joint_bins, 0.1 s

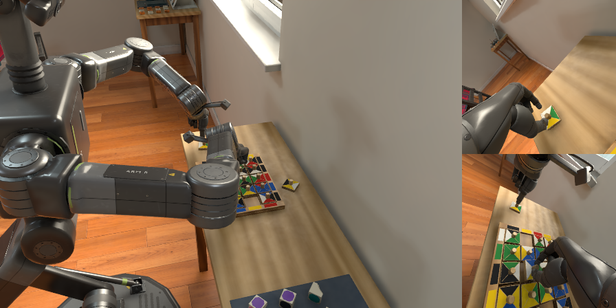R joints 90 18 -102 96 68 -42 27, 464 80 58, 0 0 -100, 49 87 0, 1, tips 15 35 124, 17 58 126, 7 45 64, -10 41 58, -22 42 52. L joints 82 54 -95 117 52 -108 137, 424 319 51, 0 0 -100, -26 -97 0, 12, tips 15 -28 124, 15 -66 125, 6 -43 74, -10 -40 66, -22 -39 59. Torso joints 255. Base. Camera 275 -806 781, 17 79 -58, 97 -22 -1

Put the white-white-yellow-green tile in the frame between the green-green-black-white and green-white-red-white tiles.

128 129 128 128 128 128 127 0 128 128 128 128 128 128 128 128 128 128 128 128 128 128 128 128 127 128 128 128 127 128 31 128 128 128 128 128 128 128 128 128 128 128 128 128 128 128 128 128 128 128
